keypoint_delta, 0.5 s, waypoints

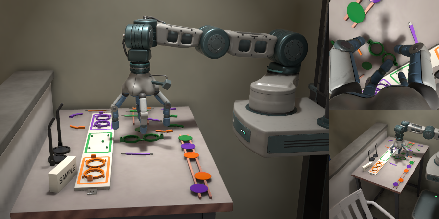R -72 438 1224, 0 100 0, -98 0 -17, 135, tips 0 -77 157, 48 0 157, 0 77 157, 16 0 130. Base. Camera 494, 0 31 95, 100 0 0

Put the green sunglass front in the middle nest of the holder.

R501536500496500501506500499t500500500i500500500m500500500r500500500 B500500500
